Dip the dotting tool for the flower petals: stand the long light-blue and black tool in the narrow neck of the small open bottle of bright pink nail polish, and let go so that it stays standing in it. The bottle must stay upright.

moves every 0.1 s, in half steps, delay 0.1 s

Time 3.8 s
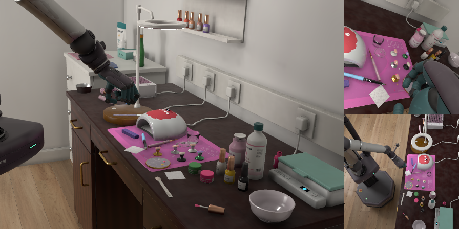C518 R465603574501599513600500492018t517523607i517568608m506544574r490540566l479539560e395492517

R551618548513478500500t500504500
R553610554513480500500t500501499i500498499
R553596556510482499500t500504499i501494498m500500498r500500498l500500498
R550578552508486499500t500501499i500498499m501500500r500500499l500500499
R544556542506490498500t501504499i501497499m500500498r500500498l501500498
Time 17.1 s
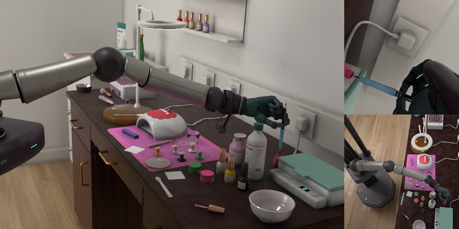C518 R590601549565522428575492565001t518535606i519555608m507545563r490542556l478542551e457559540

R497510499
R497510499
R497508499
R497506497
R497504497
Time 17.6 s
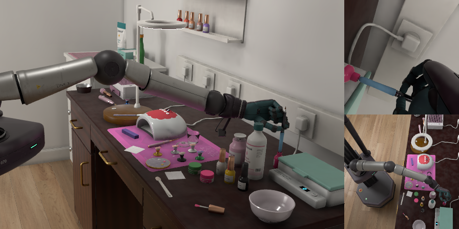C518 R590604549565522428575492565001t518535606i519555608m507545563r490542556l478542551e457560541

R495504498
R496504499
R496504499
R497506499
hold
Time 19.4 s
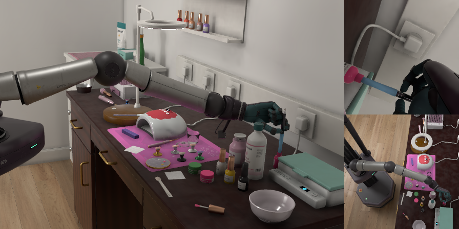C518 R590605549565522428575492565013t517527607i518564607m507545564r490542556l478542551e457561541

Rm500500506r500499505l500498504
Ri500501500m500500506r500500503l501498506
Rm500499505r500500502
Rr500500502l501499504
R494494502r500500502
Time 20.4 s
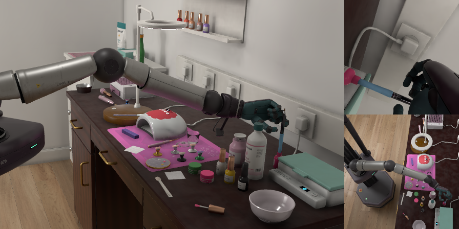C518 R588604552565522428575492565021t517522607i517571607m507544574r490540566l479539560e456559542

R458456544
R455450547
R455446547501502502500
R458448544
R467458533
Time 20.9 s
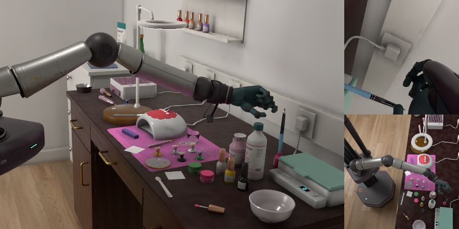C518 R580594561565522428575492565021t517522607i517571607m507544574r490540566l479539560e451549546

R476470523500500500500
hold
R493490505
hold
hold
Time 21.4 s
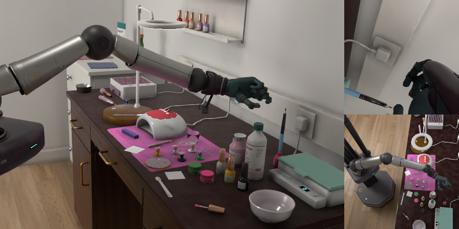C518 R576590565565523427575492565021t517522607i517571607m507544574r490540566l479539560e448544547

hold
hold
hold
hold
hold
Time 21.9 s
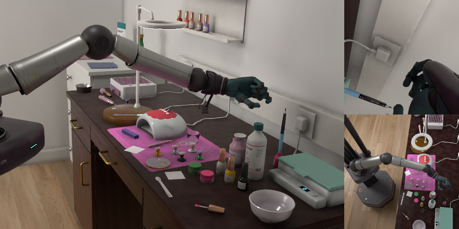C518 R576590565565523427575492565021t517522607i517571607m507544574r490540566l479539560e448544547

hold
hold
hold
hold
hold
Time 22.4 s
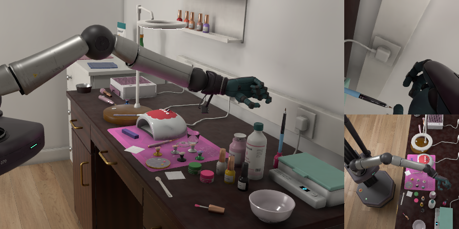C518 R576590565565523427575492565021t517522607i517571607m507544574r490540566l479539560e448544547

done
